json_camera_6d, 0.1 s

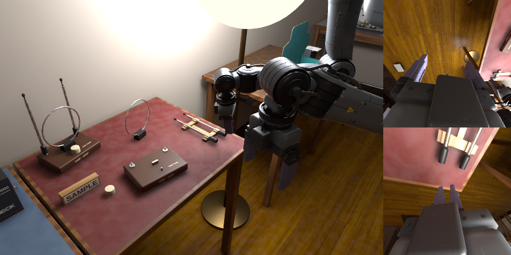R 146 5 1073, 16 80 58, 26 -60 76, 17. L 163 90 609, 0 83 56, -54 -48 69, 94. Base. Camera 698, 0 -83 -56
{"right": {"position": [0.146, 0.005, 1.073], "rotation": [-0.952, -0.026, 0.305, 0.259, -0.599, 0.757], "gripper": 0.017}, "left": {"position": [0.163, 0.090, 0.609], "rotation": [-0.841, 0.303, -0.448, -0.541, -0.476, 0.693], "gripper": 0.094}, "base": [0.000, 0.000, 0.000]}

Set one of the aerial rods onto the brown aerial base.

{"right": {"position": [0.128, -0.006, 1.101], "rotation": [-0.895, -0.057, 0.443, 0.396, -0.559, 0.728], "gripper": 0.017}, "left": {"position": [0.163, 0.090, 0.609], "rotation": [-0.841, 0.303, -0.448, -0.541, -0.476, 0.693], "gripper": 0.094}, "base": [0.000, 0.000, 0.000]}
